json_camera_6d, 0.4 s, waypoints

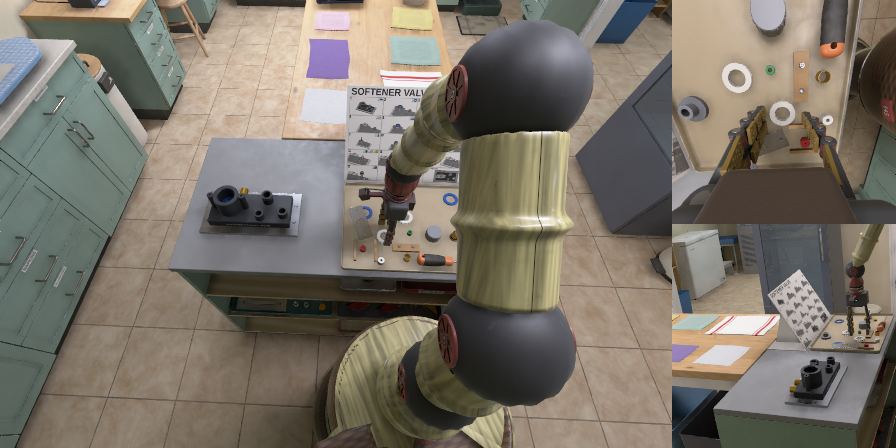R 148 19 933, -1 52 85, -4 85 -52, 58. Camera 862, 0 -52 -86
{"arm": {"position": [0.148, 0.019, 0.933], "rotation": [0.999, 0.039, -0.015, -0.041, 0.851, -0.524], "gripper": 0.058}}

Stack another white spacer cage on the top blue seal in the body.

{"arm": {"position": [0.146, 0.029, 0.957], "rotation": [0.999, 0.035, -0.023, -0.041, 0.855, -0.518], "gripper": 0.058}}
